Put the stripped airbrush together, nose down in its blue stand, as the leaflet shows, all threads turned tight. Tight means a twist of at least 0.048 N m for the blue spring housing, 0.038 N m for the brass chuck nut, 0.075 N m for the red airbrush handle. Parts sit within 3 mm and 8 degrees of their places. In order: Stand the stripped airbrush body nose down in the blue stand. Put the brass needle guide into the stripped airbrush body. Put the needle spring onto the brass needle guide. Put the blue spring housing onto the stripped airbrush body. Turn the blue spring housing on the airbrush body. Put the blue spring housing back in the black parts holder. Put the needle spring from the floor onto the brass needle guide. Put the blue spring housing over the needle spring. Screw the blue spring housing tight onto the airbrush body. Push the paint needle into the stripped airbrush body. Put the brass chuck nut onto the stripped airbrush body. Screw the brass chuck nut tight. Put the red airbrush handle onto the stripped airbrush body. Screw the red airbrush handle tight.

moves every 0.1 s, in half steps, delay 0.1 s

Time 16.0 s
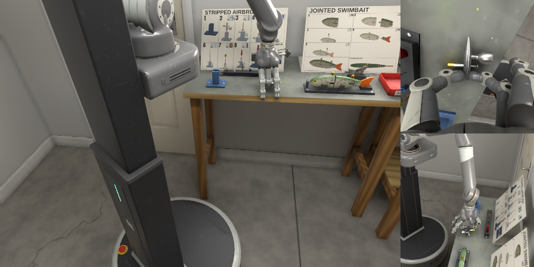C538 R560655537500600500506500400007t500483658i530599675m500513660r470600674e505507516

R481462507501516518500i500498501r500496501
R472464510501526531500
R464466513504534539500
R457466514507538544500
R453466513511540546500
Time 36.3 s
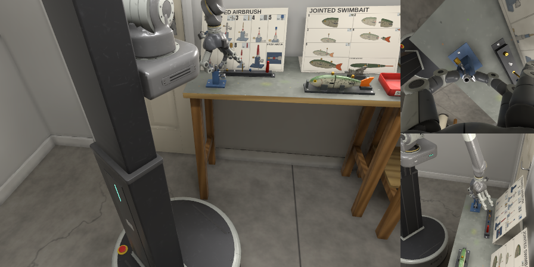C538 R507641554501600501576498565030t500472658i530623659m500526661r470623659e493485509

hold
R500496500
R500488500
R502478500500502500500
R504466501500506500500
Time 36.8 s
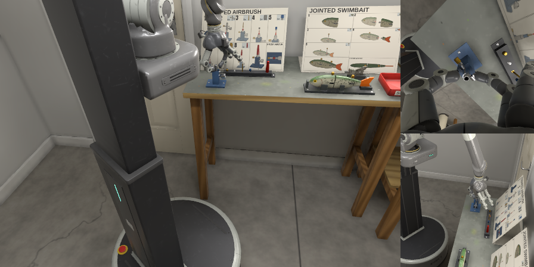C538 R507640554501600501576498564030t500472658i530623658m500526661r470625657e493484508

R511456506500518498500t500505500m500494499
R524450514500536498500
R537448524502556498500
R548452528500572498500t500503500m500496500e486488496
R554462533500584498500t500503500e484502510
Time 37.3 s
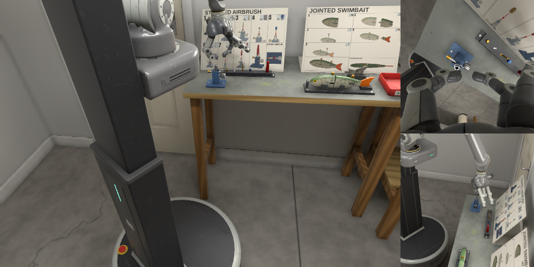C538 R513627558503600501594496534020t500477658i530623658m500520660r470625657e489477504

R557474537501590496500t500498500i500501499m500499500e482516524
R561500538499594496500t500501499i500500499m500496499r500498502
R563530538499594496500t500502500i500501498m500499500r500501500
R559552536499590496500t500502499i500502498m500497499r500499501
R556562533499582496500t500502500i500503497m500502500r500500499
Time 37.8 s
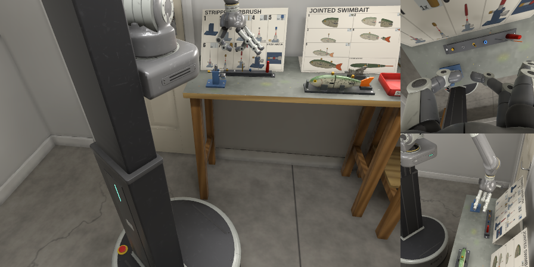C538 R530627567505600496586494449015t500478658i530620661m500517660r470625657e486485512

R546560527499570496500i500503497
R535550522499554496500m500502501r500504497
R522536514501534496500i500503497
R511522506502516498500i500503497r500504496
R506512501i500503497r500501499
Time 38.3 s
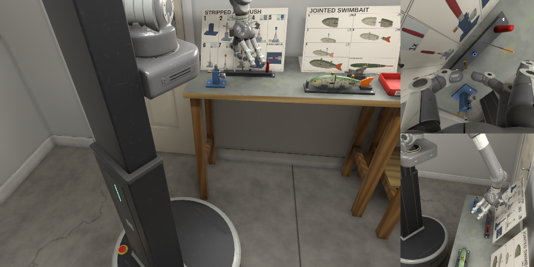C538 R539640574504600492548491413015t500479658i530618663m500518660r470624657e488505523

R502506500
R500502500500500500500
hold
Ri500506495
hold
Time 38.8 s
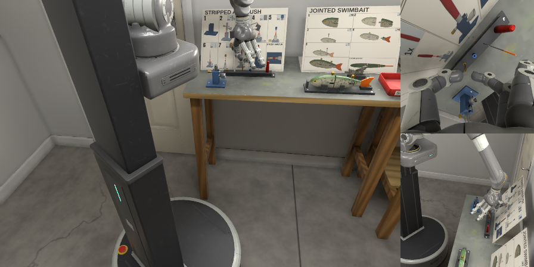C538 R540642573504600492547491412015t500480658i530616665m500518660r470625657e488507524

hold
Ri500505496
Ri500505496
Ri500505496
Ri500504496
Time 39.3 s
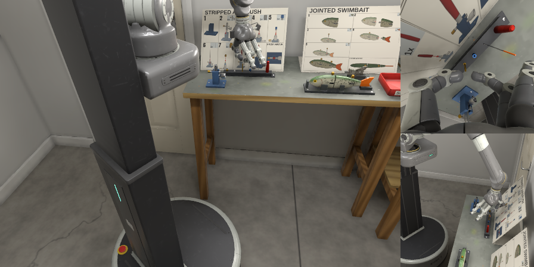C538 R540642573504600492547491412015t500480658i530621660m500518660r470625657e488507524

hold
hold
R500502500
R500506500
R500514500
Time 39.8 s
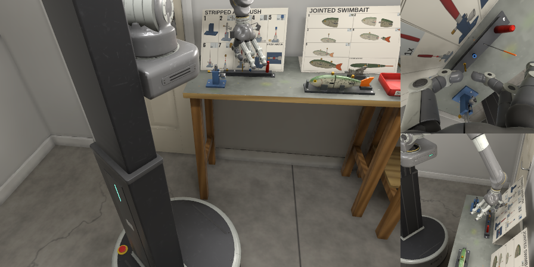C538 R540642573504600492547491412015t500480658i530624657m500518660r470625657e488507524

R500520500
R498524498
R498524498
R500518500
R500512500
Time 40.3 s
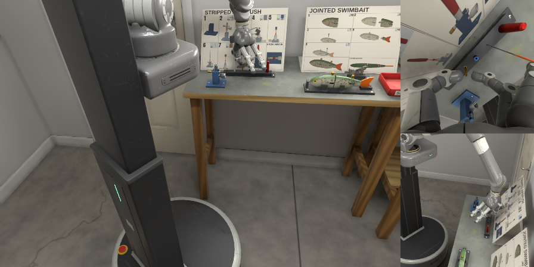C538 R540648573504600492547491412015t500480658i530624657m500518660r470625657e489511525

R500506500
hold
hold
Rt500505500m500495500
hold
Rm500495500
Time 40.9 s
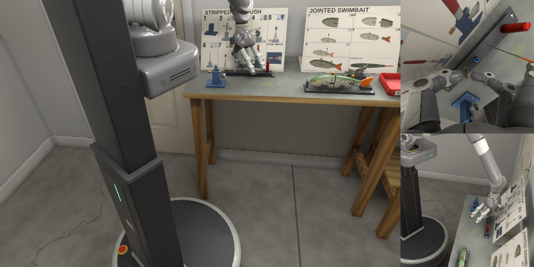C538 R540649573504600492547491412011t500482658i530624657m500516660r470625657e489512525

Rt500504500m500495500
Rm500495500
Rt500504500m500495500
Rt500499499m500499499
Rt500501498i500497502m500497497r500497503
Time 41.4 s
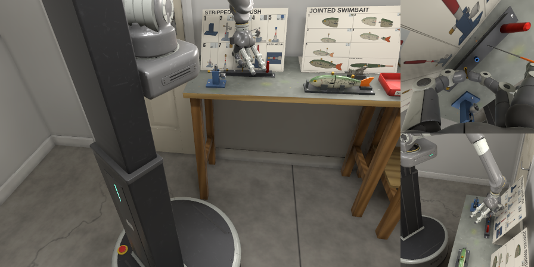C538 R540649573504600492547491412001t500486658i530624657m500510661r470625657e489512525

Rt500502498i500493506m500494496r500493506
Ri500492506m500495497r500493506
Rt500503499i500492506r500492506
Ri500492506r500492506
Ri500492505r500492506
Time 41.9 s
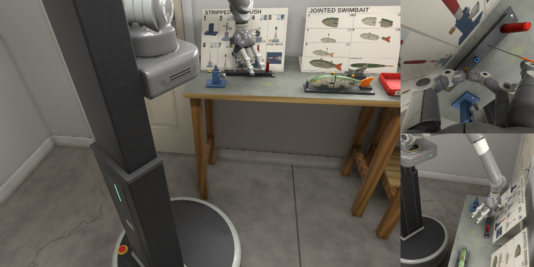C538 R540649573504600492547491412000t500486657i530615664m500509659r470616664e489512525

Ri500492505r500492505
Ri500492505r500492505
Ri500493504r500492505
R500496500i500493504r500492505
R496486497i500493504
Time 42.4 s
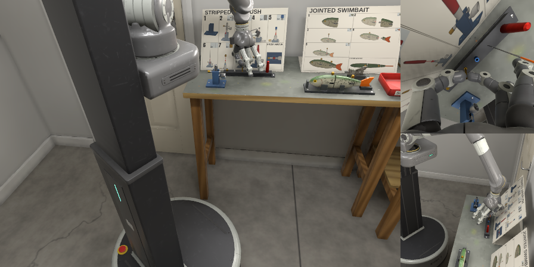C538 R540649573504600492547491412000t500486657i530603671m500509659r470604672e489512525

R491474495
R478464484i500494503r500499500
R461454476
R445448465
R432446459r500497501
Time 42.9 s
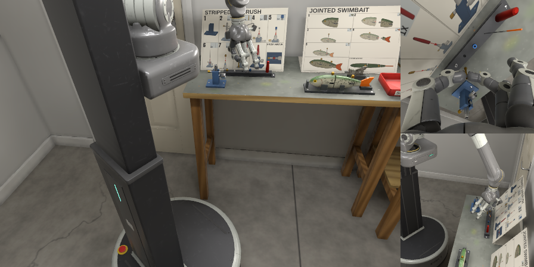C538 R533639569504600492547491412000t500486657i530595676m500509659r470599675e485502523

R426446456
R426448454
R430450455r500497501
R434456459e461444462
R446468467
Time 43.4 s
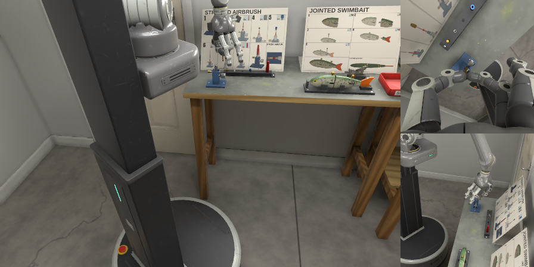C538 R513625557504600493547492412000t500486657i530595676m500509659r470595676e471482514

R465482478
R483496491
R494504497
R498506500
hold
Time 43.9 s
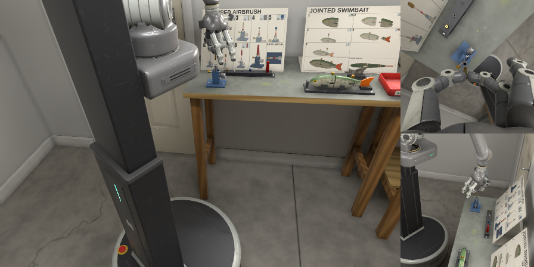C538 R506622553504600492547491412000t500486657i530595676m500509659r470594676e467476509

R500502500
hold
hold
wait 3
R500504500
R500508500
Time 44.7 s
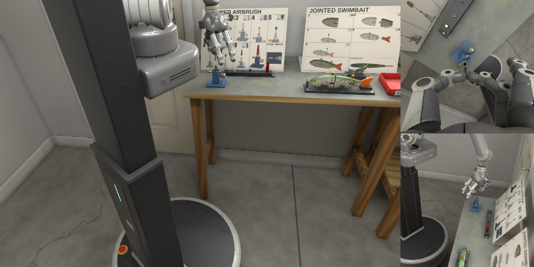C538 R506623553504600492547491412000t500486657i530595676m500509659r470594676e467477509

R502516500502500498500
R502522500
R500520500
R500516500
R502512500
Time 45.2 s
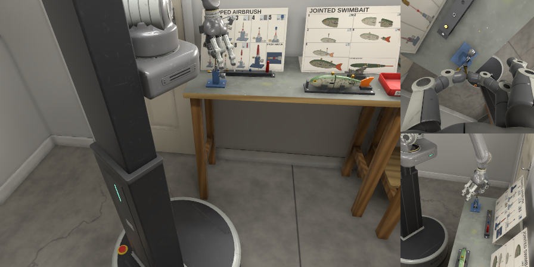C538 R506627554505600493547491412000t500486657i530595676m500509659r470594676e467479511

R502510500
hold
R500502500
hold
hold
hold
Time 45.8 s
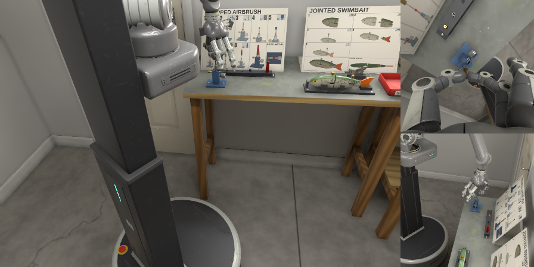C538 R507629554505600493547491412000t500486657i530595676m500509659r470594676e468481513

R500502500
R500506500
R500510498t500504498m500496499
R500514498
R500516500
R500514500
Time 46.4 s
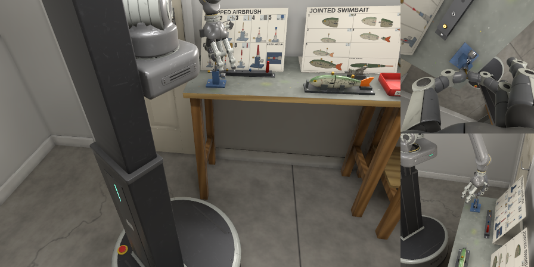C538 R507632553505600493547491412000t500486657i530595676m500510660r470594676e468482514

R498510500
R498506500
hold
hold
hold
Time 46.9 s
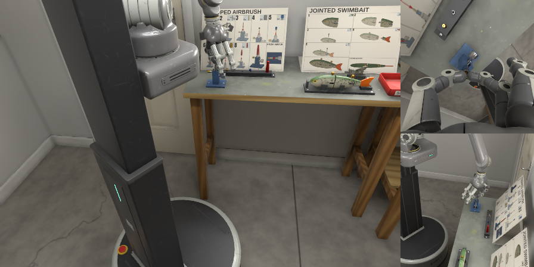C538 R506634554505600493547491412000t500487657i530595676m500510660r470594676e469483515

Rt500501499m500497499
Rt500500499m500499500
Rt500498500m500501500
Rt500497500m500503500
Rt500496500m500504500
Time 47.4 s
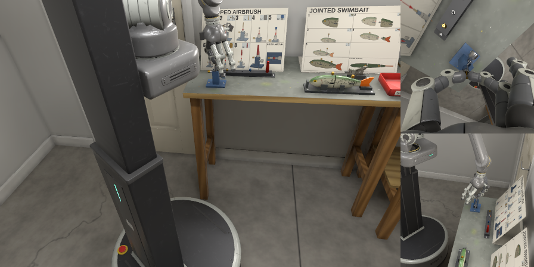C538 R506634554505600493547491412002t500485657i530595676m500511661r470594676e469483515

Rt500494500i500509496m500508500r500509496
Rt500496501i500519490m500506500r500519490
Ri500520488r500520489
Ri500516489r500516489
Ri500512491r500511491
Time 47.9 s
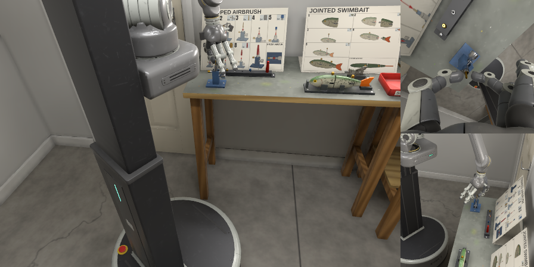C538 R506634554505600493547491412015t500480658i530613666m500518660r470614666e469483515

Ri500509493r500505496
Rr500506495
Ri500502498
Rr500505496
Rr500505496
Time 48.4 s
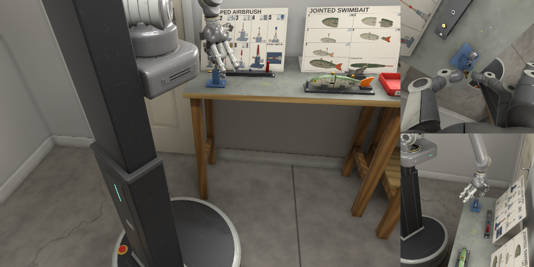C538 R506634554505600493547491412015t500480658i530623658m500518661r470619662e469483515

R500498500i500503497r500505496
R500492500
R504484503
R509480507502500500500
R522488518
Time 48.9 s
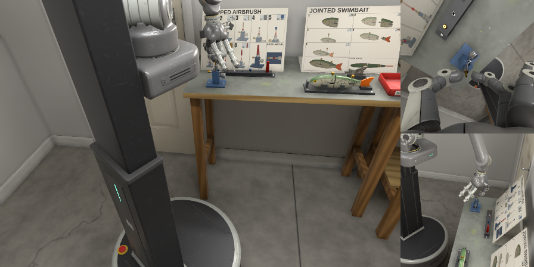C538 R507632554505600493547492412015t500480658i530622659m500518661r470624657e468482514

R536504530502500502500
R550526544503500505500
R562544556505500505500
R566550559506500503500
R562550556508500503500
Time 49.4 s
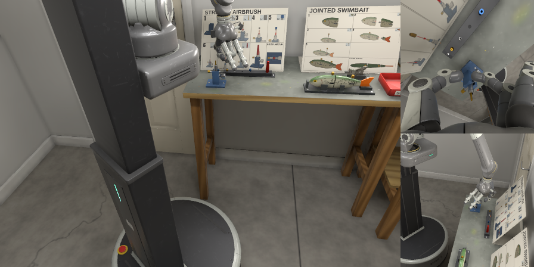C538 R519637565502600496547495412015t500480658i530622659m500518661r470625657e477490518

R549544546
R537536532506500501500
R523526522
R513516510
R503510505
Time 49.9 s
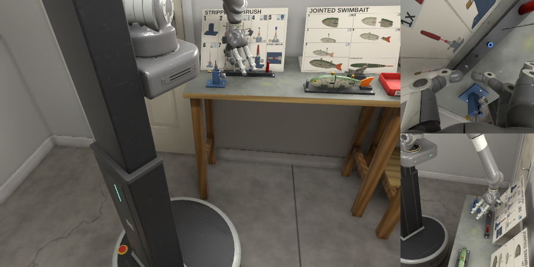C538 R530647575500600499547499412015t500480658i530622659m500518661r470625657e487505524

R500506500502500500500
hold
hold
hold
R500500500
hold
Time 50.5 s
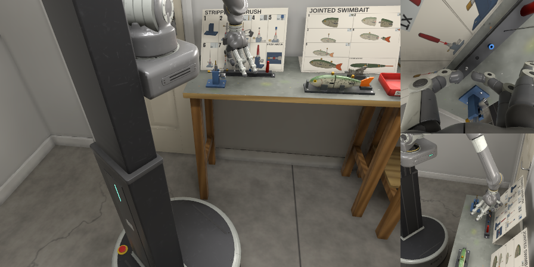C538 R530648575500600500547500412015t500480658i530622659m500518661r470625657e488506524

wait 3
R500502500
R500508500
R500516500
R500520500
R502520500
R502516500
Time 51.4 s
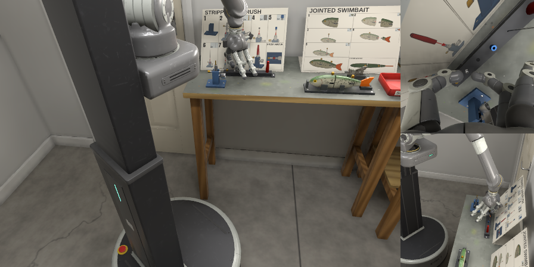C538 R530652575500600500547500412015t500480658i530622659m500518661r470625657e489509524

R500508500
R500504500
hold
hold
Rt500504500i500502498m500495500
Rt500505500
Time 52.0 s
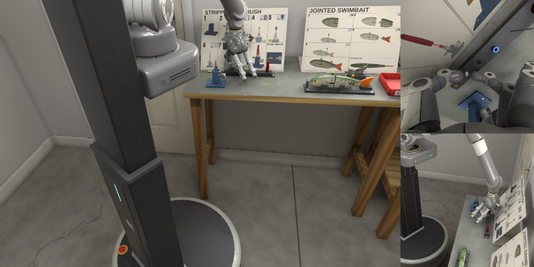C538 R530654576500600500547500412015t500480658i530622659m500518661r470625657e489511525

Rt500505500m500494500
Rt500504500i500503497m500494500
Rt500504500m500494500
Rt500504500m500495500
Rt500500499m500498498
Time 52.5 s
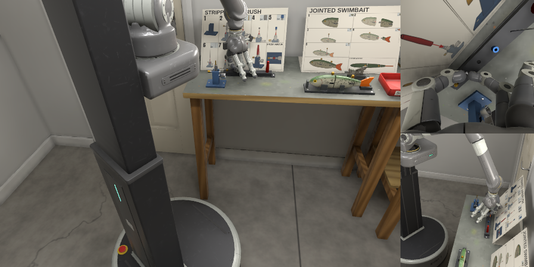C538 R530654576500600500547500412002t500485658i530621660m500510661r470625657e489511525

Rt500501498i500501499m500496497r500496504
Ri500498502r500493506
Rt500502499i500496503m500496498r500493506
Ri500496503r500493506
Rr500494505
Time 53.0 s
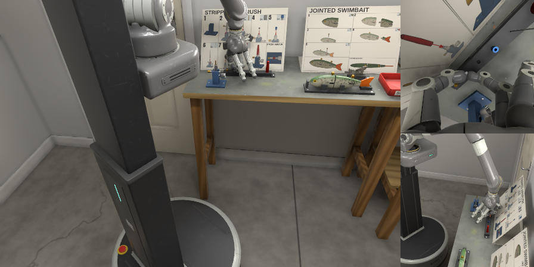C538 R530654575500600500547500412000t500485658i530618663m500509660r470619662e489510525

Ri500495503
Ri500495504r500498501
Ri500495504
hold
Ri500502499
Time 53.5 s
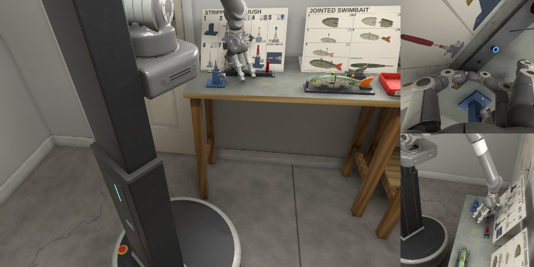C538 R530654575500600500547500412000t500486658i530612667m500509660r470610669e489510525

R498502500
hold
hold
R498498500
R498494498
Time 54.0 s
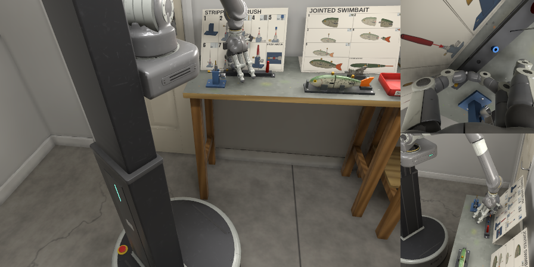C538 R530654575500600500547500412000t500486658i530611668m500509660r470608670e489510525

R497482495
R491470493
R479454480
R465442468
R454436458e473424467
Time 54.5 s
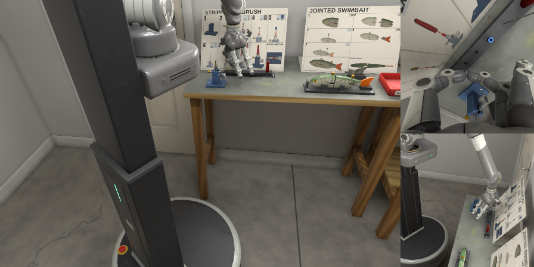C538 R527646572500600500547500412000t500485658i530611668m500509660r470608670e487503523

R449438452
R445436449
R443434449
R449442453
R458454461
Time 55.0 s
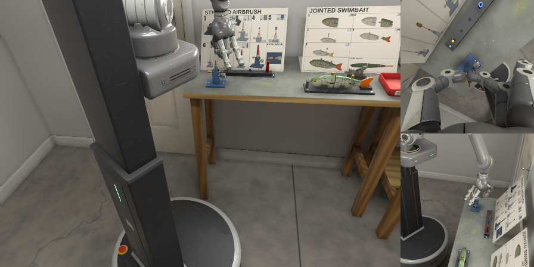C538 R512628559501600501547501412000t500485658i530611668m500509660r470608670e477482512

R472472473
R484488485
R493502493
R498506498
R500504500
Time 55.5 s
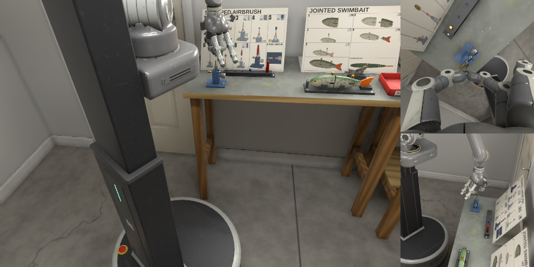C538 R506623554500600500547500412000t500485658i530611668m500509660r470608670e472474506

R500502500
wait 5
R500502500
R500506500502500498500
R500510500506500499500
R500514500506500499500
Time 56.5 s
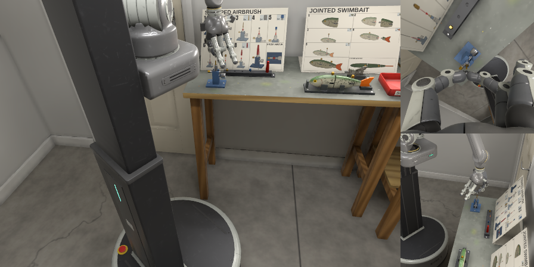C538 R506624554501600501547500412000t500485658i530611668m500509660r470608670e472475507

R502514498506500499500
R498514500504500499500
R500512500t500503498m500497499
R500512500502500500500
R500510500
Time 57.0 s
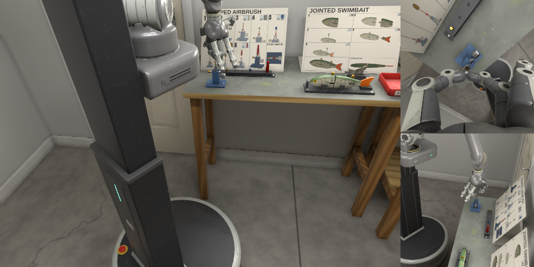C538 R506628554502600505547504412000t500485658i530611668m500509660r470608670e474476507

R500508500
R500504500
R500502500
hold
hold
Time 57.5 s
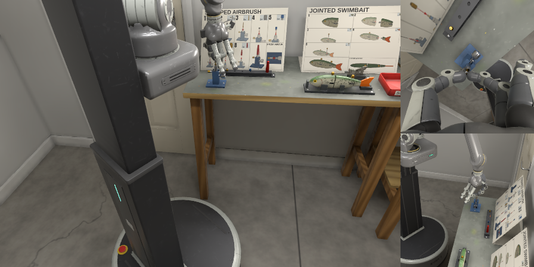C538 R506630554501600506547504412000t500486658i530611668m500509660r470608670e476477508

hold
R500498500
R500492500
R500488498
R500484498
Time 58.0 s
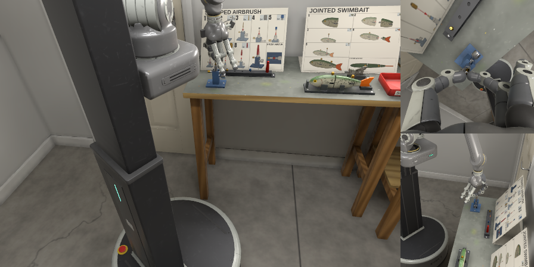C538 R506629554501600506547504412000t500486658i530611668m500509660r470608670e475476508

R500480500
R500480500
R500484500
R500490500
hold
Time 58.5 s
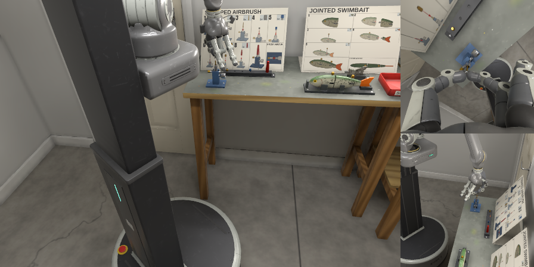C538 R506625554501600506547504412000t500486658i530611668m500509660r470608670e474473505

R500498500
hold
hold
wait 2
R500504500
R500508498498500498500
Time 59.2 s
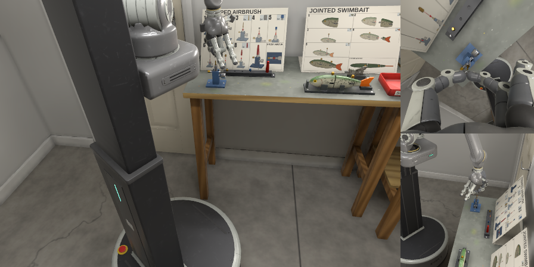C538 R506624554501600506547504412000t500486658i530611668m500509660r470608670e473473505

R500512498
R498514500498500498500
R500516500
R500516498
R500514498
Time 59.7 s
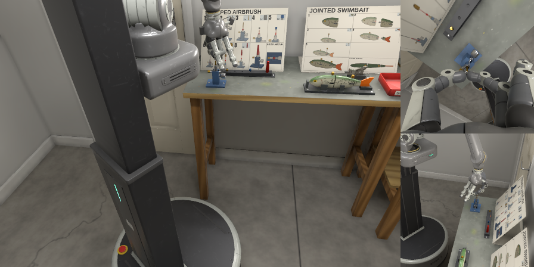C538 R506627554503600504547502412000t500486658i530611668m500509660r470608670e473475507

R500512500
R500512500
R500514500498500500500
hold
hold
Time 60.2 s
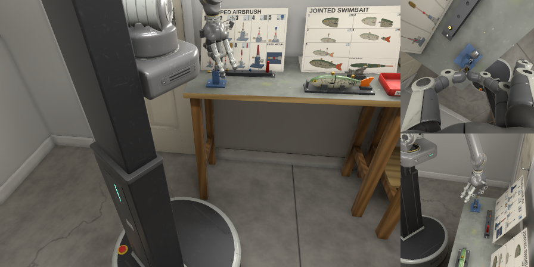C538 R506630554503600504547502412000t500486657i530611668m500510660r470608670e473477509

R500504498
hold
hold
Rt500502500
Rr500505496
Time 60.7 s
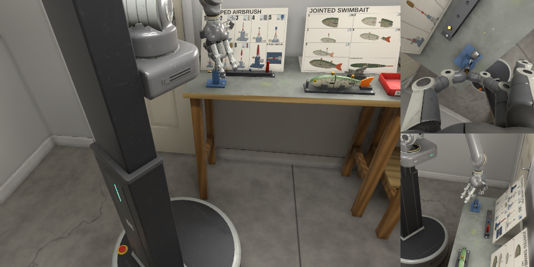C538 R506631554503600503547502412000t500486657i530611668m500509660r470608670e473478509

Rt500501500i500501499m500499500r500503498
Rt500499499i500501500m500501500r500501500
Rt500498500m500503500
Rt500496500i500501499m500504500
Rt500495500i500500501m500505500r500499501
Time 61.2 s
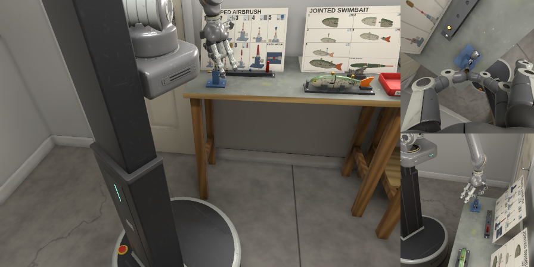C538 R506631554503600503547502412000t500486657i530610668m500510660r470608670e473478509

Rt500495500i500505497m500507500r500506496
Ri500509493r500511492
Rt500498501i500507495r500513490
Rr500510492
Ri500505495
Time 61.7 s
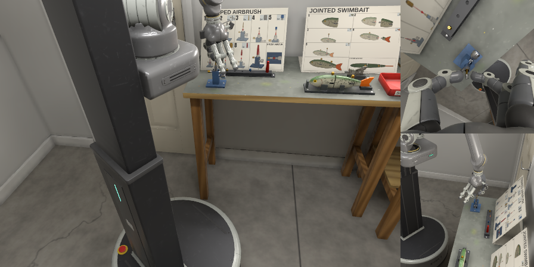C538 R506631554503600503547502412013t500481657i530616665m500517660r470615665e473478509

Ri500506494r500504496
hold
Ri500504497r500503497
Rr500505496
hold
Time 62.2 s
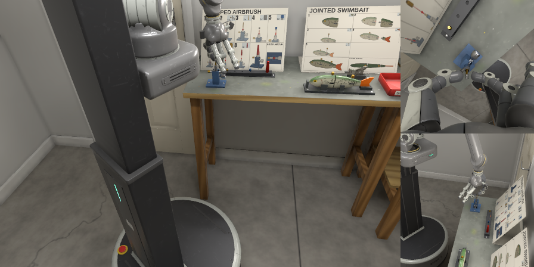C538 R506631554503600503547502412015t500480658i530624657m500518660r470621660e473478509

R502496500r500503497
R506492501t500499500m500502500
R519494507501500496500
R536500516501500494500
R559514525501500494500t500499500
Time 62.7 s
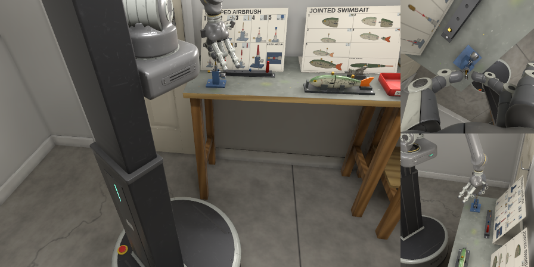C538 R508630554504600504547501412016t500479658i530625657m500519660r470625657e473478509

R580526535502500490500
R591536539502500488500
R593540541504500488500
R593542539504500488500
R593540539504500488500e536562528
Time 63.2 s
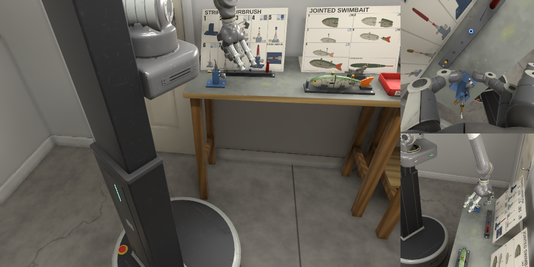C538 R530637564512599505547498412018t500479658i530625657m500520660r470625656e480490517

R578536534504500488500e531554521
R558532527504500490500
R536524516
R517516507503500496500
R506510503
